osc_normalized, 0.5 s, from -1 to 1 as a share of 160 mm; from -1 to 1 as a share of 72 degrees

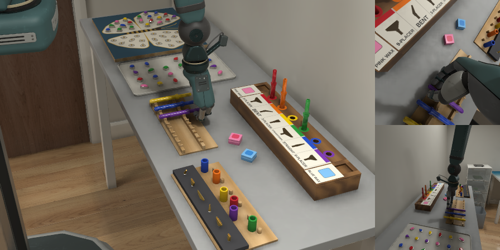R 483 -5 35, -3 60 -80, 10 -80 -60, 16, tips 15 31 125, 21 62 125, 4 62 125. Base. Camera 211 -1149 747, 17 82 -55, 98 -21 -1

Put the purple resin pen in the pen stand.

[0.001, 0.018, -0.034, 0.000, 0.001, 0.009, 0.66, 0.000, 0.000, 0.000, 0.000, 0.000, 0.000, 0.000, 0.000, 0.000, 0.000, 0.000, 0.000]
